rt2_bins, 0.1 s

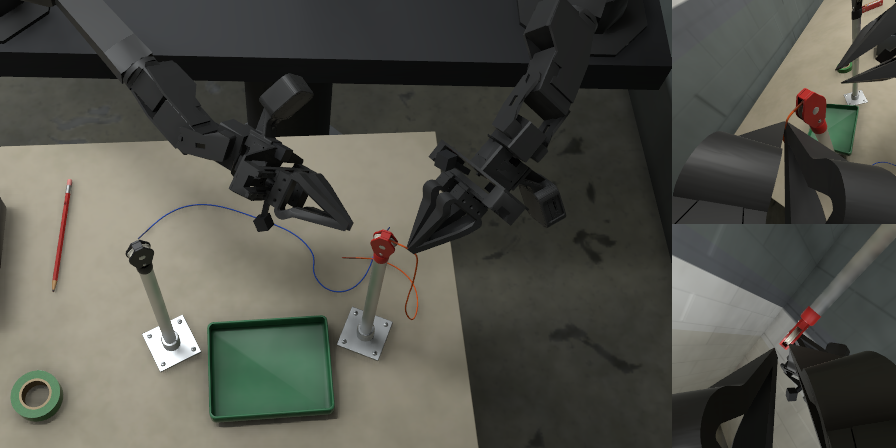R 584 69 295, 57 81 10, -44 41 -80, 12. L 614 152 298, 62 -62 -48, -75 -29 -60, 1. Camera 1031 22 1178, -45 4 -89, 1 100 4

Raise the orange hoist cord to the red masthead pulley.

0 128 128 129 128 128 128 208 128 128 128 128 128 128 253
